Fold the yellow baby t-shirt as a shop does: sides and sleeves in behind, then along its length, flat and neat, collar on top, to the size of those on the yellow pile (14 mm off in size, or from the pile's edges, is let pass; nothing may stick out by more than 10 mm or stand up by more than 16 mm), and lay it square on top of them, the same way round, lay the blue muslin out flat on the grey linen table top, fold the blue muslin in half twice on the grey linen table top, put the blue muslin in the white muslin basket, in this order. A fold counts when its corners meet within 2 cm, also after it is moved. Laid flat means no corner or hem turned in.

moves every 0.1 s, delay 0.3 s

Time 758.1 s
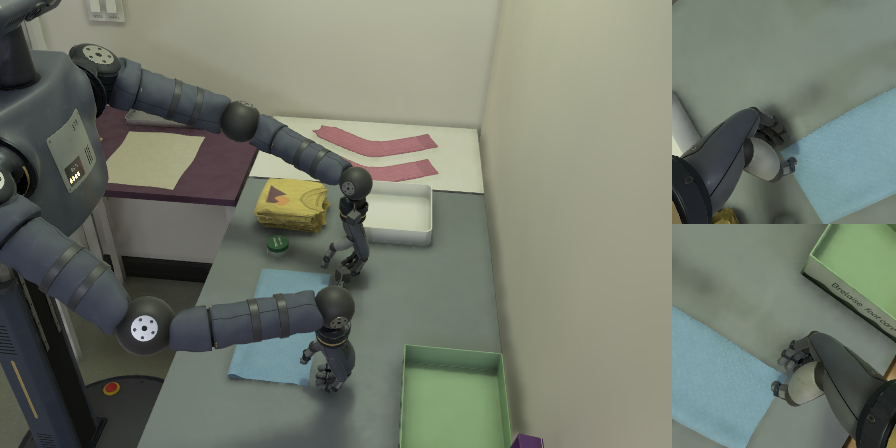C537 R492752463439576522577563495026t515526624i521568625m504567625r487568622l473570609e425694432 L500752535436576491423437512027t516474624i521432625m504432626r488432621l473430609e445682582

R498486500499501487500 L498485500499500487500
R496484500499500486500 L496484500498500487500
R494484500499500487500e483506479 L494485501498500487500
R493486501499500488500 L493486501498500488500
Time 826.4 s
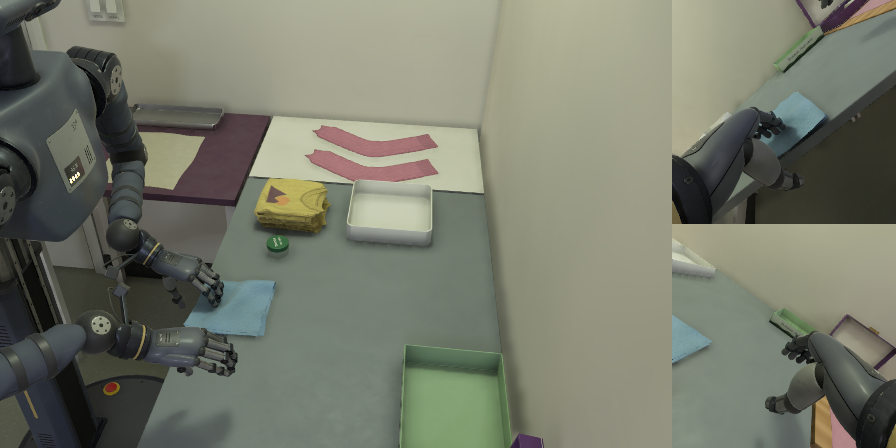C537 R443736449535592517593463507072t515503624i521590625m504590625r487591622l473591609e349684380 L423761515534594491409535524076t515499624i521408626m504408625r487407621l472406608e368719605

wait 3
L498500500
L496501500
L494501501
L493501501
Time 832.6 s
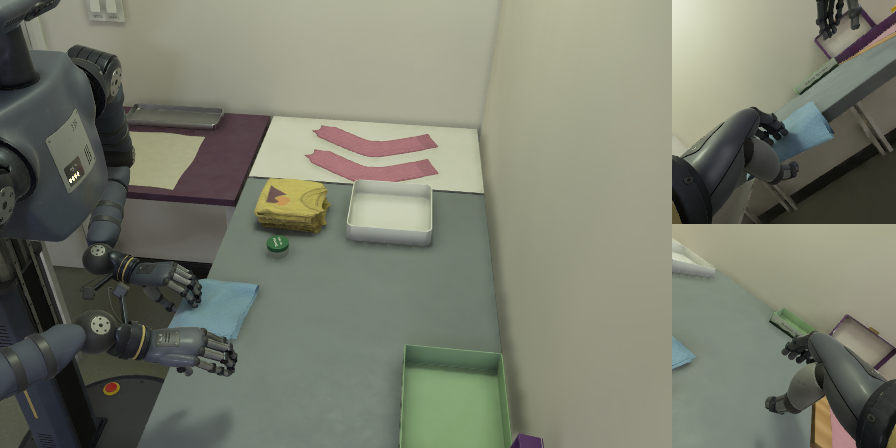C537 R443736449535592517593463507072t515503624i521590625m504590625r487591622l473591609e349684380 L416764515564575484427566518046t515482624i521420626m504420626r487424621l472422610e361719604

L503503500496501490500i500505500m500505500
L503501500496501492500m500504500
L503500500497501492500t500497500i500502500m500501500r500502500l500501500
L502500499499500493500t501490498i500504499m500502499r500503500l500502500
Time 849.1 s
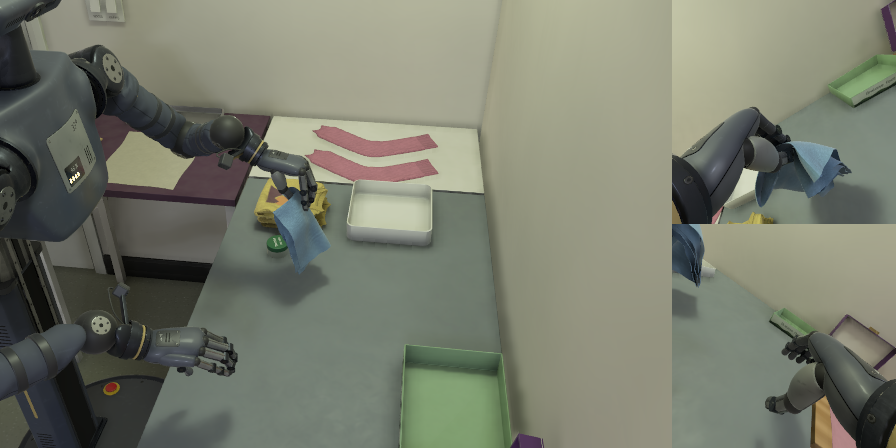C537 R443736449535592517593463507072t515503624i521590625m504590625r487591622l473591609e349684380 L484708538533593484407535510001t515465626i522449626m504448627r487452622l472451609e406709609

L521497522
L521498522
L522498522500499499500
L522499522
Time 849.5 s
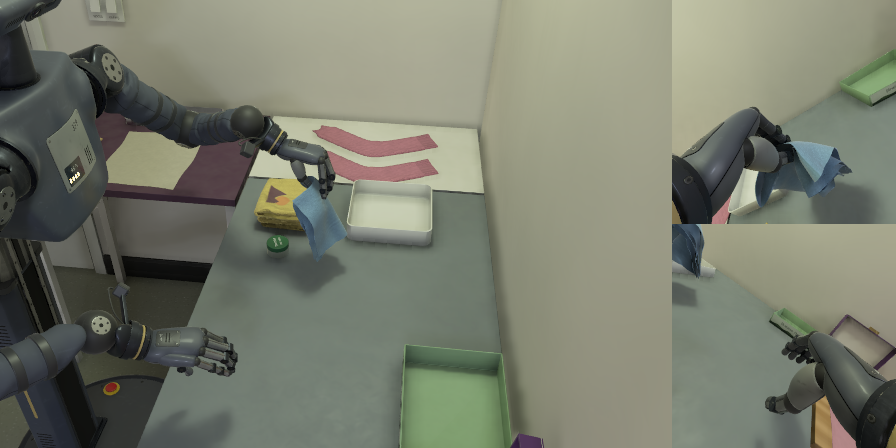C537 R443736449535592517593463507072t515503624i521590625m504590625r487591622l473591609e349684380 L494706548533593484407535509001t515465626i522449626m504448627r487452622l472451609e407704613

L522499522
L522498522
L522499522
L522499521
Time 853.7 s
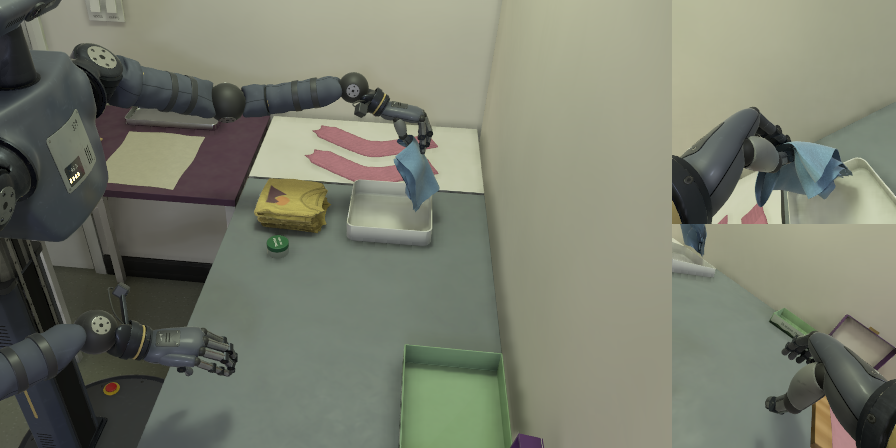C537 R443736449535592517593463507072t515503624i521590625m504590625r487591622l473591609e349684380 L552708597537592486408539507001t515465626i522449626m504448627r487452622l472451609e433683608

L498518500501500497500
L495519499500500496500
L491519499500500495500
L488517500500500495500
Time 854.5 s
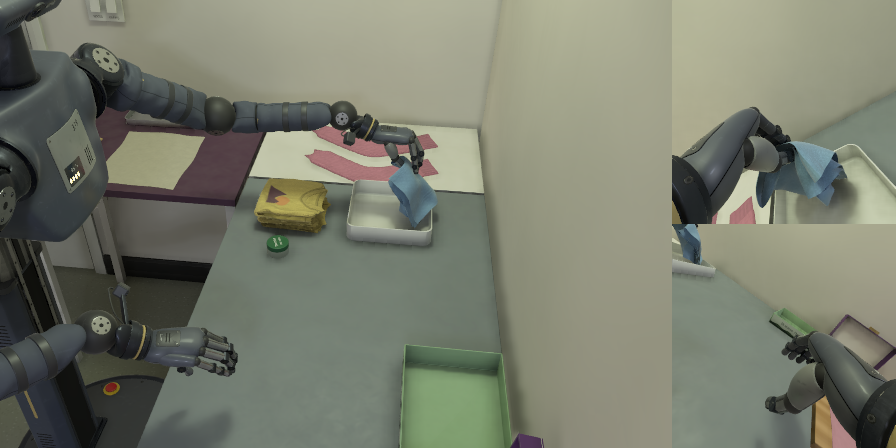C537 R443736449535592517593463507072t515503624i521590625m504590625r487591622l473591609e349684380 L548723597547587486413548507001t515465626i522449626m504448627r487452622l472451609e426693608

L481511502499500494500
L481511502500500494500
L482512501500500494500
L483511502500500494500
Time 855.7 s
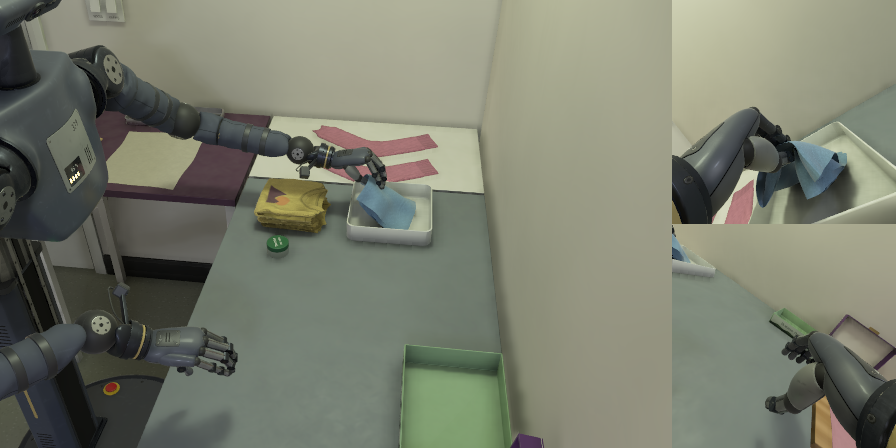C537 R443736449535592517593463507072t515503624i521590625m504590625r487591622l473591609e349684380 L528736599567573486428569507001t515464626i522449626m504448627r487452622l472451609e401702619

L500500500
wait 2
L499501500500500501500
L499503500
L499506500500500501500
L500507500500500502500
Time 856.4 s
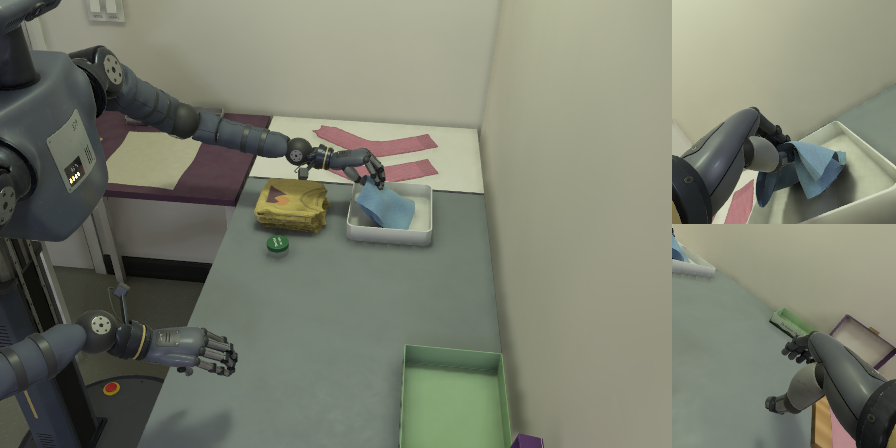C537 R443736449535592517593463507072t515503624i521590625m504590625r487591622l473591609e349684380 L527736599568572486428569507001t515464626i522449626m504448627r487452622l472451609e401702620

L500508500500500503500
L500509500500500503500
L501509500500500503500
L502509501500500504500
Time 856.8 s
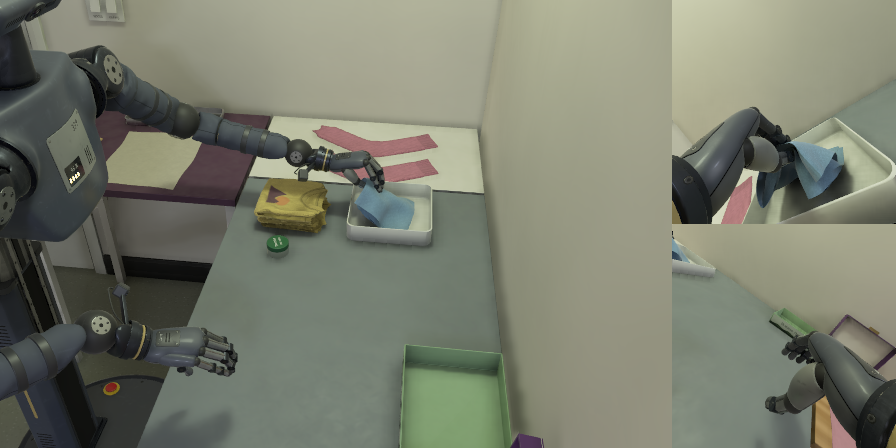C537 R443736449535592517593463507072t515503624i521590625m504590625r487591622l473591609e349684380 L527739599566574486426567507001t515464626i522449626m504448627r487452622l472451609e401702619

L503509501500500505500
L504509501500500505500
L504510500500500504500
L504508502500500504500
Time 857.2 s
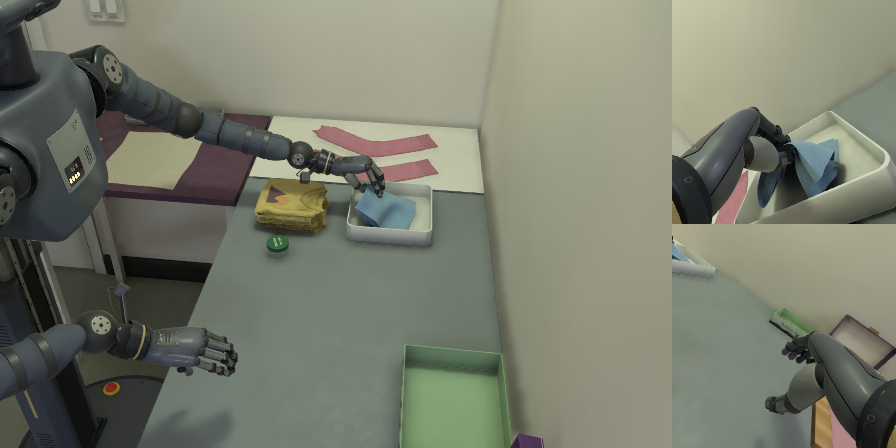C537 R443736449535592517593463507072t515503624i521590625m504590625r487591622l473591609e349684380 L527743599562577486423563507001t515465626i522449626m504448627r487452622l472451609e403702619

L504507502500500504500
L504506502500500503500
L503504501500500502500
L501502501
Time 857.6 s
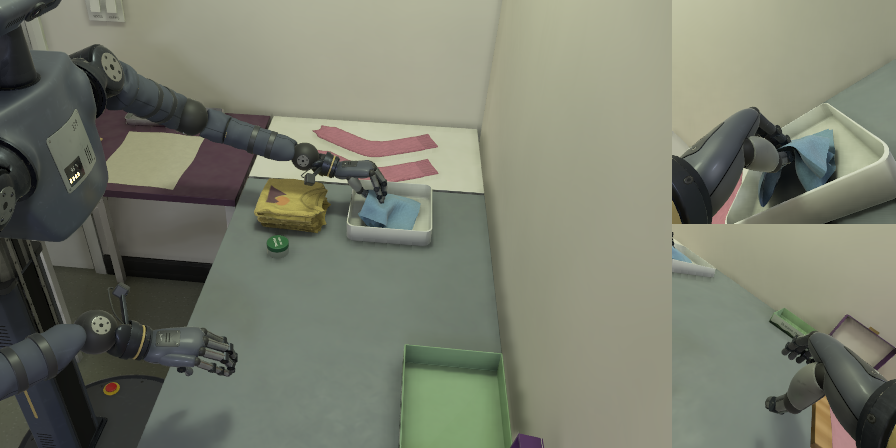C537 R443736449535592517593463507072t515503624i521590625m504590625r487591622l473591609e349684380 L529747599557581486419558507001t515465626i522449626m504448627r487452622l472451609e407699619

L500501500
hold
L500500500
hold
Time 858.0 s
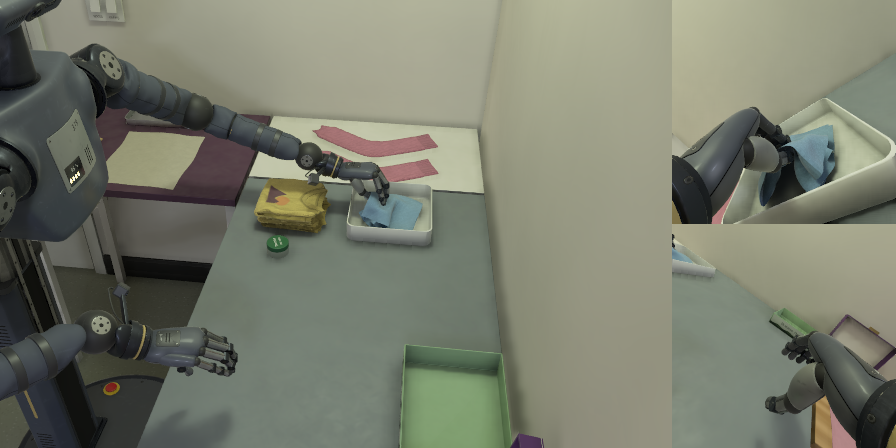C537 R443736449535592517593463507072t515503624i521590625m504590625r487591622l473591609e349684380 L530749600554583486417555507001t515465626i522449626m504448627r487452622l472451609e410696620

hold
L499500500500500501500
L498499500500501501500
L497498500500502501500
L497497501500502501500
L497498500500503502500
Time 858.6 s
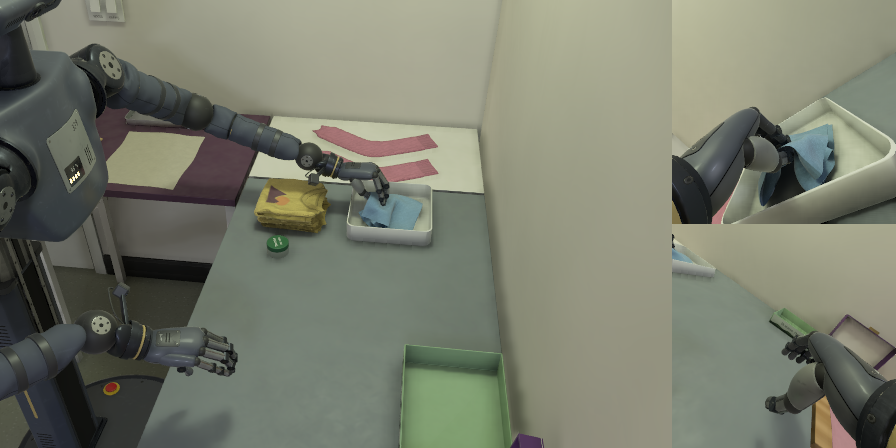C537 R443736449535592517593463507072t515503624i521590625m504590625r487591622l473591609e349684380 L530749600554583486417555507001t515465626i522449626m504448627r487452622l472451609e410696620

L496498501
L497498502500501501500
L497500500500501501500
hold
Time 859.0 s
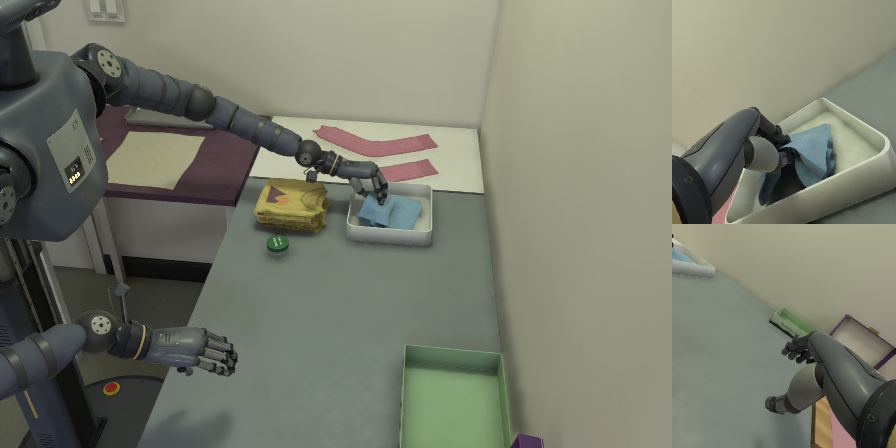C537 R443736449535592517593463507072t515503624i521590625m504590625r487591622l473591609e349684380 L528749600551584484416553510001t515465626i522449626m504448627r487452622l472451609e412690624

hold
hold
hold
hold
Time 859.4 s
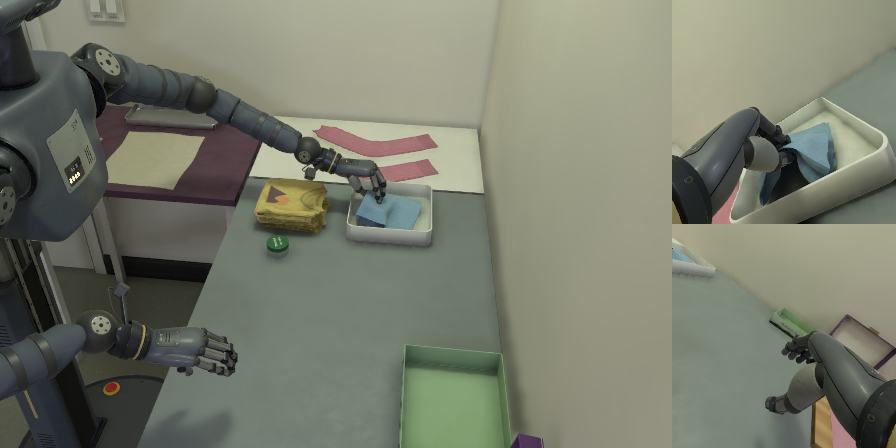C537 R443736449535592517593463507072t515503624i521590625m504590625r487591622l473591609e349684380 L527748600550585484415552511001t515465626i522449626m504448627r487452622l472451609e412687625

L501499499500501500500t501480493i498510496m501505497r500499500l500499500
L502498499t501491496i499500499m500497498r500492500l498492501
L503497500t500504498i499489500m500489499r500487500l499484501
L502498500t500509499i499485500m500488499r500485500l500483500
L502497500t500511500i499485499m500488500l501489499
L502497500t500506500i500493499m500494500r500494500l501494499
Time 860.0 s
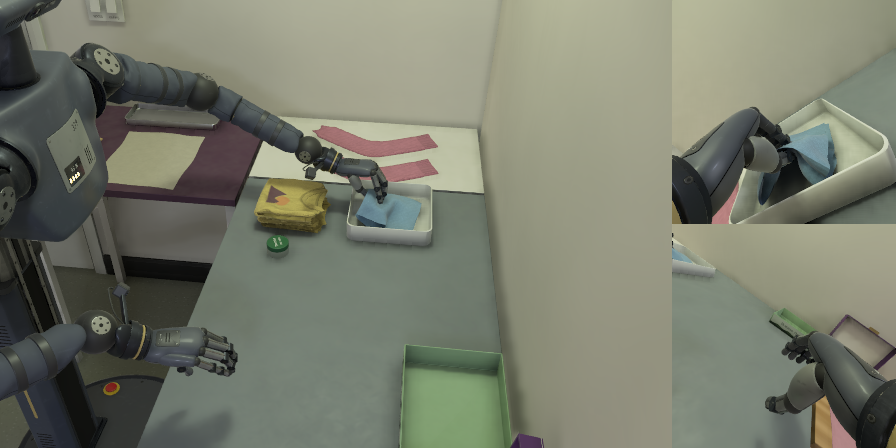C537 R443736449535592517593463507072t515503624i521590625m504590625r487591622l473591609e349684380 L528748600550585483416552512002t515464625i522447626m504446626r487447622l471446610e414685626

L501496500i500498500l501498500
L499495500
L497494500500500499500i500501500
L495494500500500498500i500501500
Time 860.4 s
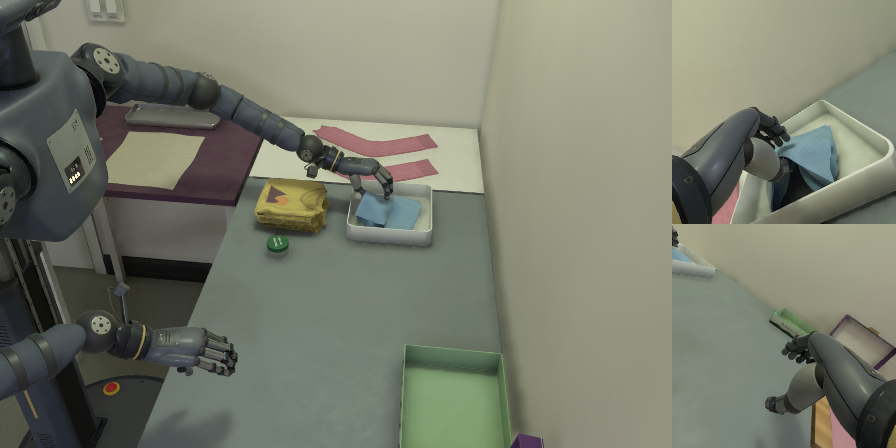C537 R443736449535592517593463507072t515503624i521590625m504590625r487591622l473591609e349684380 L529747600550585483415552512025t515473624i521433625m504433625r487434622l472432609e415685626

L493493500499500498500
L492493501499500498500
L491493501500500498500
L490493500500500498500
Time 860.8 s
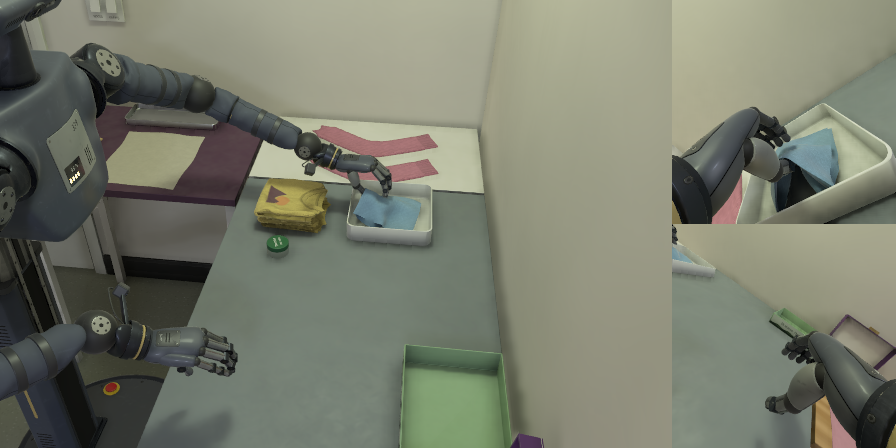C537 R443736449535592517593463507072t515503624i521590625m504590625r487591622l473591609e349684380 L528744600552584483416554512025t515473624i521434625m504433625r487434622l473431609e411687626

L490493500500500498500
L490492501500500497500
L490491502
L490490502
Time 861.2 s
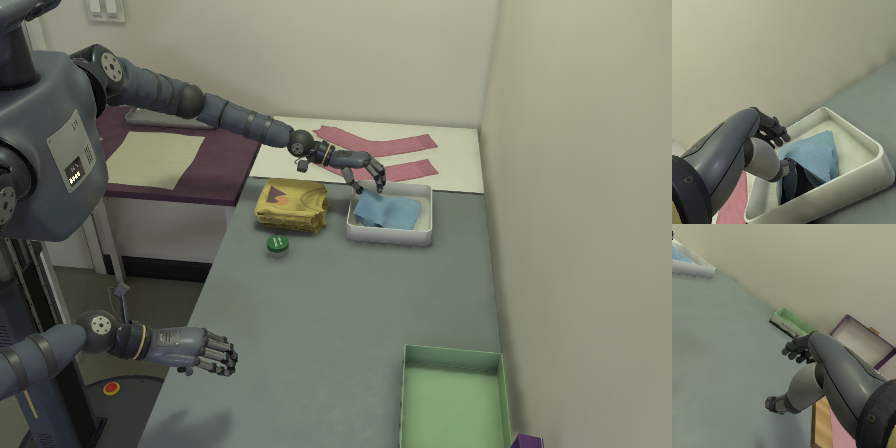C537 R443736449535592517593463507072t515503624i521590625m504590625r487591622l473591609e349684380 L524741600554582483418556511025t515473624i521434625m504433625r487433622l473431609e404692627

L491488501500500501500e487506500
L492487500500500502500e490505500
L494486500500500503500e494502501
L496485501500500504500e497499502
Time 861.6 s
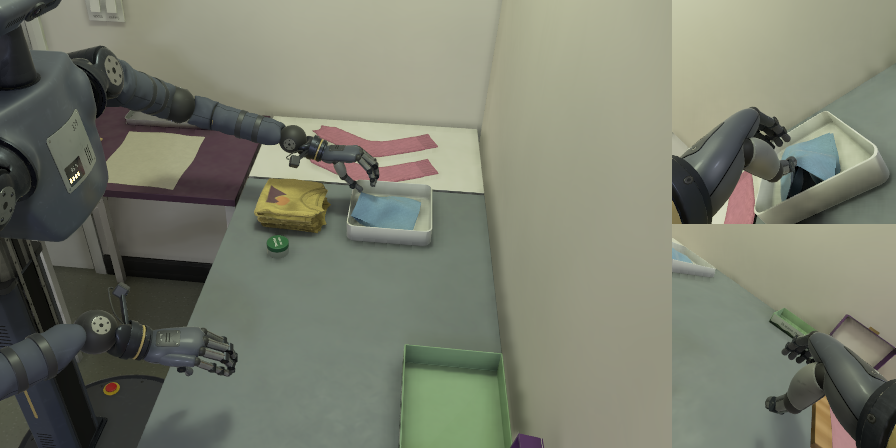C537 R443736449535592517593463507072t515503624i521590625m504590625r487591622l473591609e349684380 L519737601556581483419558511024t515473624i521434625m504433625r487433622l473431609e397695627

L498486500500500505500e500497502
L499489500500501505500e502496502
L500494500e502497501
L500498500e501499501
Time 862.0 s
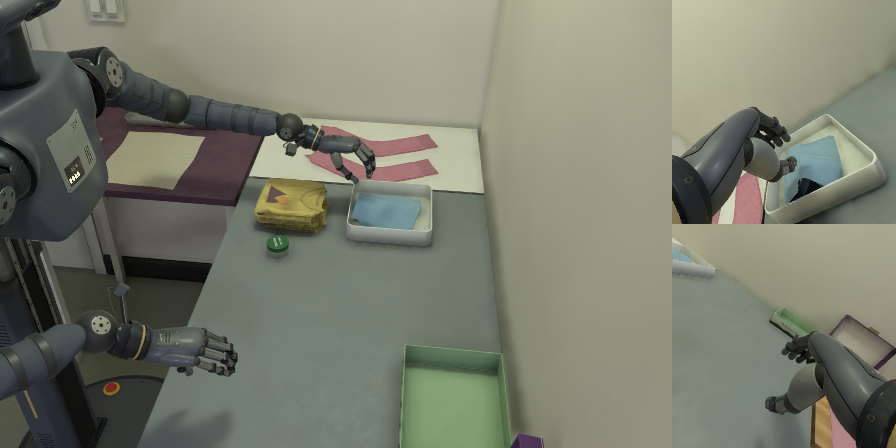C537 R443736449535592517593463507072t515503624i521590625m504590625r487591622l473591609e349684380 L517730601551584483416553511024t515473624i521434625m504433625r487433622l473431609e394696628

hold
hold
L501499500501501501500t500497500i500504500m500504500r501505500l500504500
L502500499502503503500i500505500m500505500r501506500l500505500
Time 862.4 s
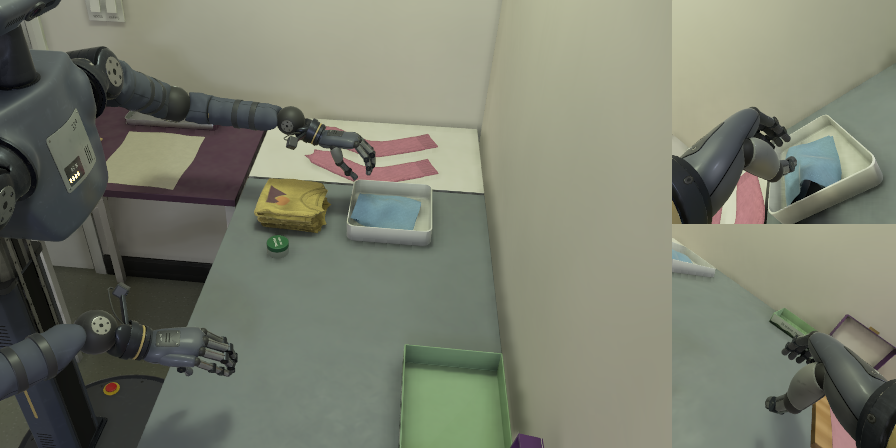C537 R443736449535592517593463507072t515503624i521590625m504590625r487591622l473591609e349684380 L516728601548586482415551512024t515473624i521434625m504433625r487433622l473431609e395695628

L504501499504505505500t500497500i500505500m500505500r500506500l500505500
L505502499505507507500t500497500i500505500m500505500r500506499l500506500
L506503499505509509500t499497500i500505500m500505500r500506499l500506500
L506505498506511510500t499497500i500506500m500505500r500506500l500506500
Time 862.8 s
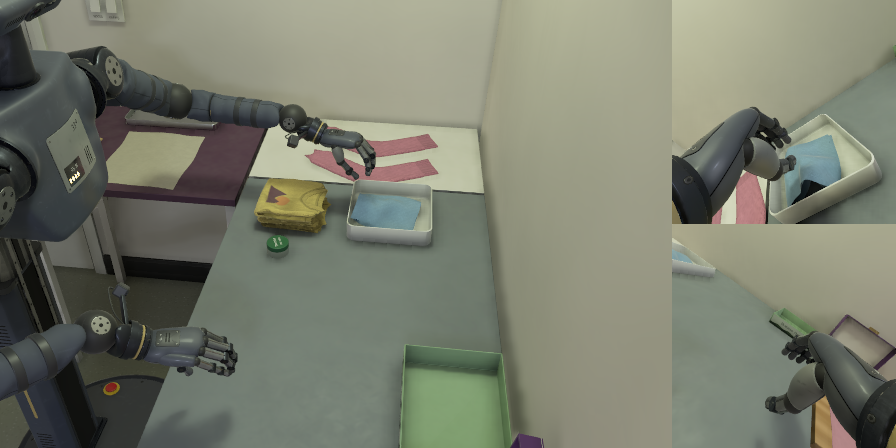C537 R443736449535592517593463507072t515503624i521590625m504590625r487591622l473591609e349684380 L517728601545588483414548516018t516471624i521438625m504437625r488438622l473435609e396694629

L506507496506511510500t500497501i500506500m500505500r500505500l500506500
L506509495506511510500t500497501i500506500m500505500r500505500l500505500
L506510495506511510500t500496500i500505500m500505500r500503500
L506511495506511510500t500494500m500504500
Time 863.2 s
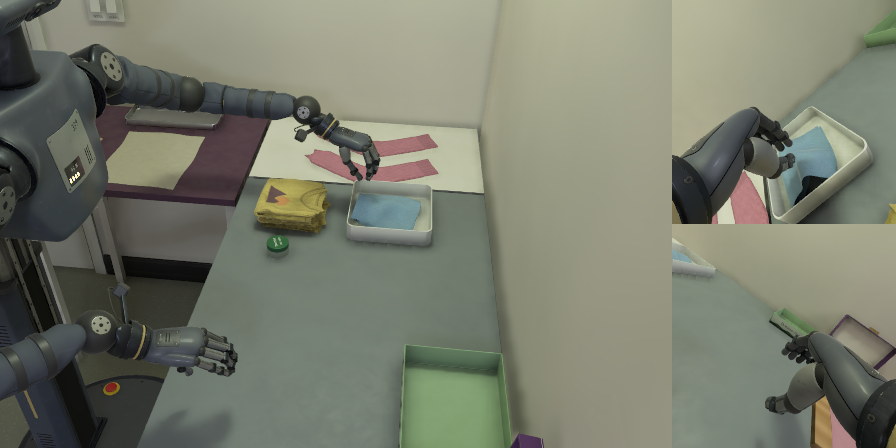C537 R443736449535592517593463507072t515503624i521590625m504590625r487591622l473591609e349684380 L519730601530594485411533532009t515467624i521444626m504443625r488445622l472442610e404689629

L505513495507511510500t500494500
L505514494507510510500t500494500
L505515494506510510500t500496499i500502499m500501500
L505517494506510509500t501494497i500504498m500502499
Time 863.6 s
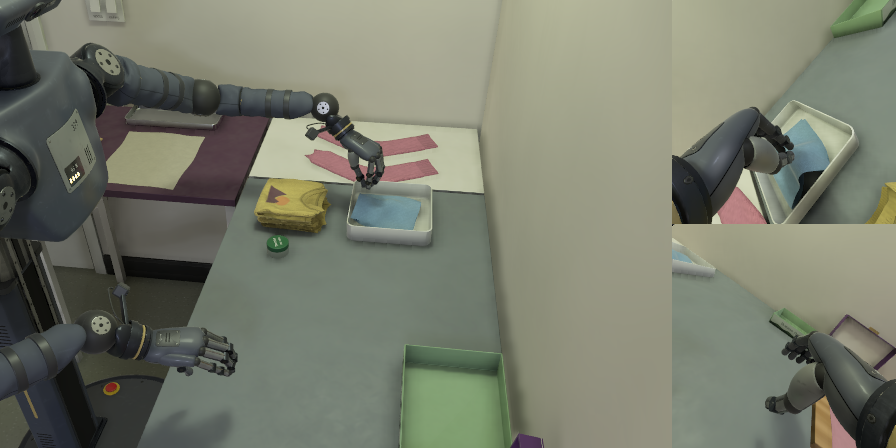C537 R443736449535592517593463507072t515503624i521590625m504590625r487591622l473591609e349684380 L521735599513599491415516550000t515462625i521449626m504449625r488449622l472447610e415688623

L505519493505508507500
L504522493503505505500t501496499i500503499
L502525494
L501526494501501500500i499506498m501502500r500504500l500502500
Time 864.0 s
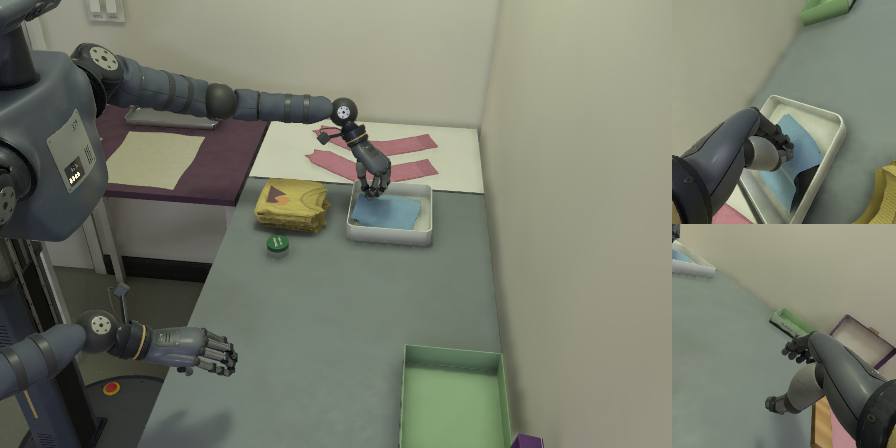C537 R443736449535592517593463507072t515503624i521590625m504590625r487591622l473591609e349684380 L523743596498600499422499563000t515459624i521449625m504450625r488449622l472447609e427686613

L501521495t501490497i499509497m501503499l500505500
L501514496t502484493i498512495m501505498
L500507498t502483493i498512495
hold
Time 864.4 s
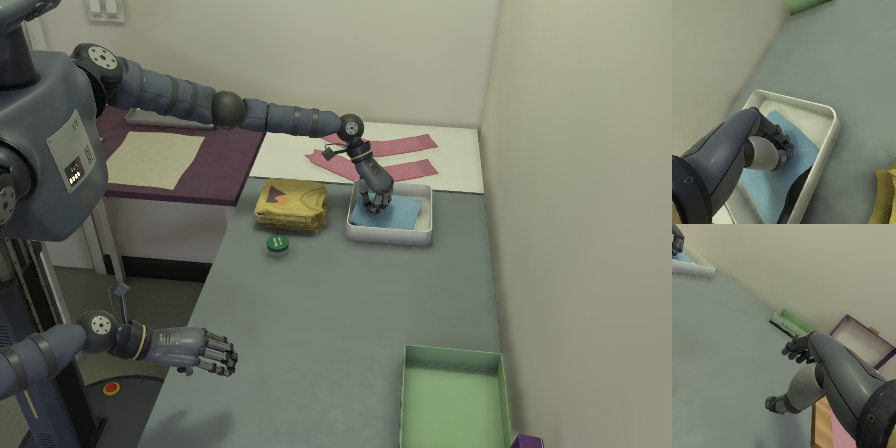C537 R443736449535592517593463507072t515503624i521590625m504590625r487591622l473591609e349684380 L523754593495600501425495566000t515459625i521450625m504451625r487451622l472448610e433687605

L500500501
hold
hold
L500495500
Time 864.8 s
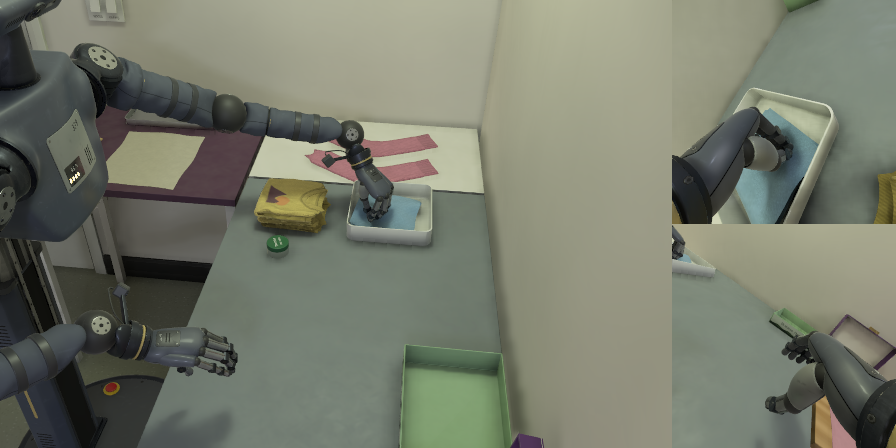C537 R443736449535592517593463507072t515503624i521590625m504590625r487591622l473591609e349684380 L524756593495600501425495566000t514458624i520450625m505452625r488453622l472452610e434688602

L500489500
L499482501499500500500m500504498
L498476501498499499500
L496471501498496496500e482498526
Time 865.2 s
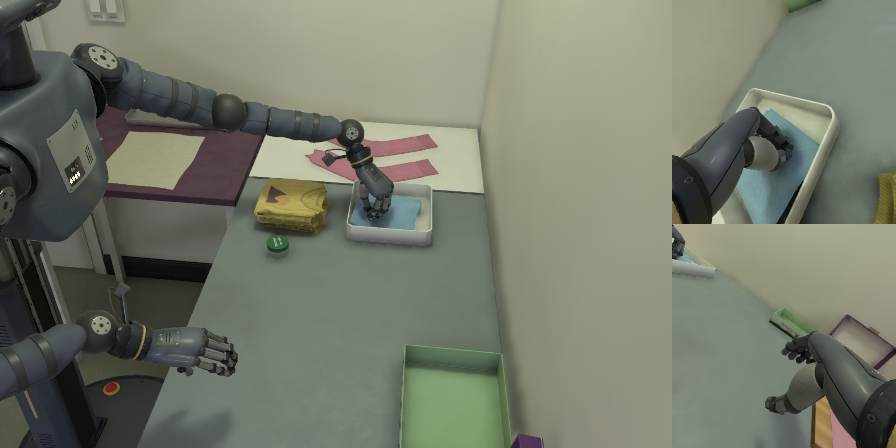C537 R443736449535592517593463507072t515503624i521590625m504590625r487591622l473591609e349684380 L524755593495600501425495566000t514458624i520450625m505452625r488453622l472452609e434688603

L493469500497494493500t503486494i500508496m500502498r500496500l500497500e475499532
L491471500497494492500l500496500
L491475500497495493500t503485494i500509496
L493481499498496495500t502489496i500508497m500502499l500498500
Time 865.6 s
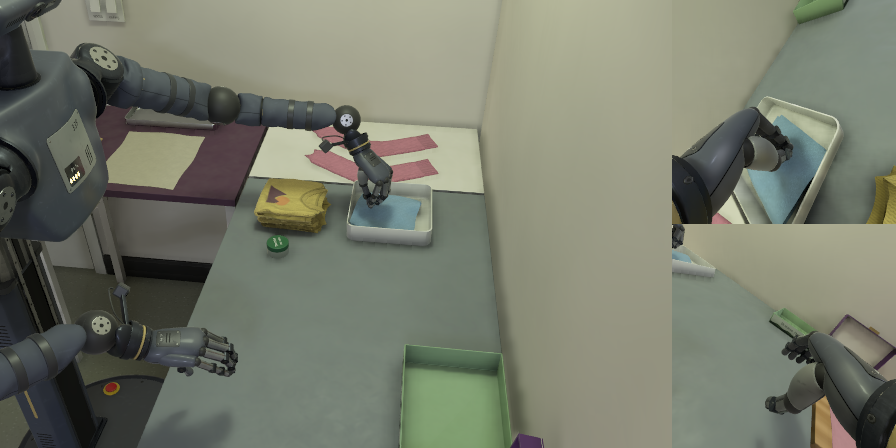C537 R443736449535592517593463507072t515503624i521590625m504590625r487591622l473591609e349684380 L523744593499600499422500563000t514458624i520450625m504452625r488453622l472451609e429687610

L495488499498497497500t501498499i501503499m500500501
L498494500t501500499i500502499
hold
Lm500500499
